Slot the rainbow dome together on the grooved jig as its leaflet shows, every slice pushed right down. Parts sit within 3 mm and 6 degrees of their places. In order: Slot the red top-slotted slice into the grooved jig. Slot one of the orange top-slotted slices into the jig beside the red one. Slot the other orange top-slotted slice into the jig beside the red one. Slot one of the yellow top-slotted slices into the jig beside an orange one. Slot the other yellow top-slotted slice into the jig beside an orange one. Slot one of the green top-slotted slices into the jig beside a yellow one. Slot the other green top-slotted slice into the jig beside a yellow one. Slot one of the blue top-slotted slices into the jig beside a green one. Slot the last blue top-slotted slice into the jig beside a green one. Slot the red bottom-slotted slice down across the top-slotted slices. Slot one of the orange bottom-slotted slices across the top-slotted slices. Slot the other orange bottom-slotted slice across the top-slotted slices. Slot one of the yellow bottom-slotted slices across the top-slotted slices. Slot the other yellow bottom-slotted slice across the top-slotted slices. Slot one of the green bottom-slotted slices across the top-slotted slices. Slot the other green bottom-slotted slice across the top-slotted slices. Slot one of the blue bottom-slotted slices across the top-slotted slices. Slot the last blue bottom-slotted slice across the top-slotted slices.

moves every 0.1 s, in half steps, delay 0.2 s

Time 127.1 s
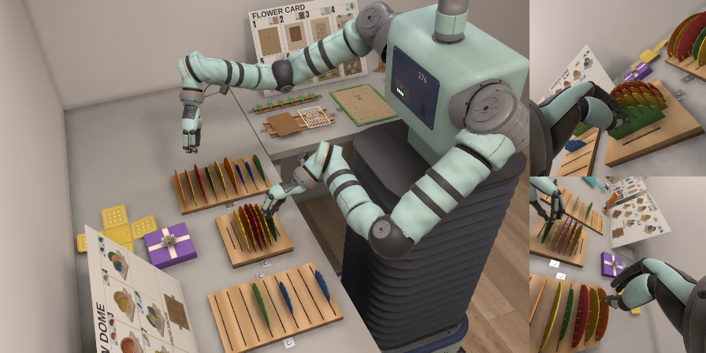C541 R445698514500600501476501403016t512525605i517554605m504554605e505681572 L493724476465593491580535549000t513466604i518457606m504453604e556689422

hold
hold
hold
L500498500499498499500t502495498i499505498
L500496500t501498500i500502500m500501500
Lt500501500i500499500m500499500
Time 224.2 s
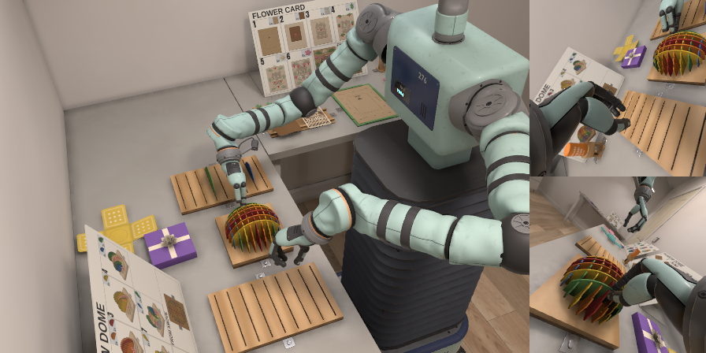C541 R476722482510593466515464408000t512533605i514544606m505537555e520698564 L503699417500600500599500483013t513474604i518448605m503448605e589641375

R500480506t500498499i499503500
R499466508t500495500i498512501m500500501
R498456513500502500500t501494500i499512499m500500504
R488454526501510499500t501497500i499509499m500500505
R481456538503520497500i500502498m500500505
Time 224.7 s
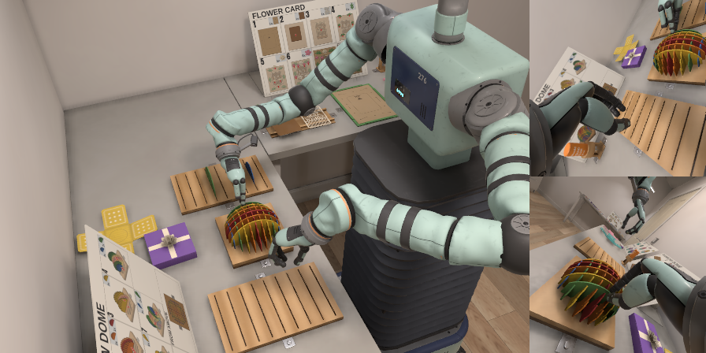C541 R475718482510593466515464408000t512529604i514545606m505537555e519697565 L503699417500600500599500483013t513474604i518448605m503448605e589641375

R476470545504536496500t500501500
R474488547507548496500m500500502e520512535
R474496547509554495500e524516530
R476498545509554495500e522512528
R475496544510554496500e518508524
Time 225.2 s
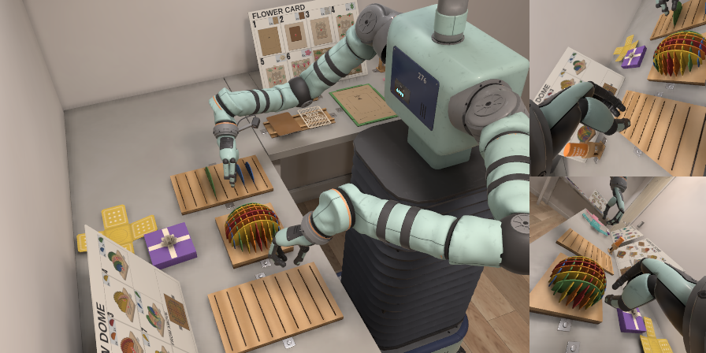C541 R469710492504595468489469406006t513526604i513553605m505536562e520697575 L503699417500600500599500483013t513474604i518448605m503448605e589641375

R475496544510554496500e516506515
R475498544510554496500e514508509
R475496544510554496500e508508501
R475498544510554496500e507508493
R473498542510554496500e504508486
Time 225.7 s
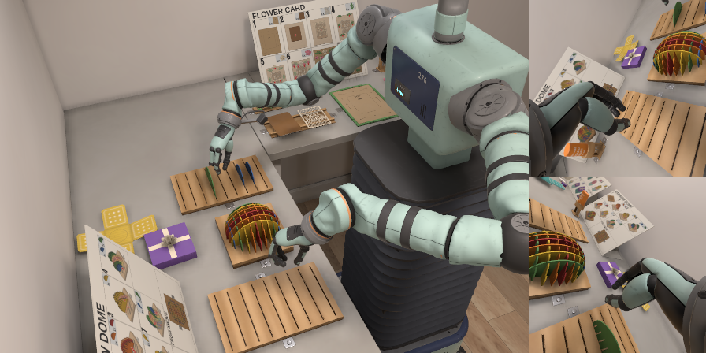C541 R461710505494597478441478422005t513527604i513553605m505536562e525699581 L503699417500600500599500483013t513474604i518448605m503448605e589641375

R473498542510554496500e500506479
R473500542510554496500
R476516540510550496500
R481538533510540496500
R489552518507524499500
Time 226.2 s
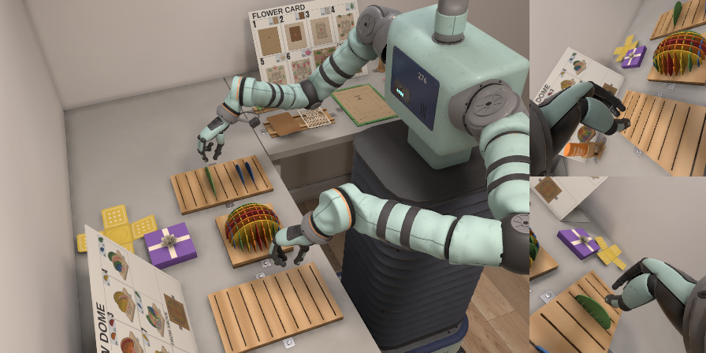C541 R453710517490599491409487461005t513527604i513553605m505536562e526701577 L503699417500600500599500483013t513474604i518448605m503448605e589641375

R497558508504510499500
R503548503
R503532500
R501514501
hold
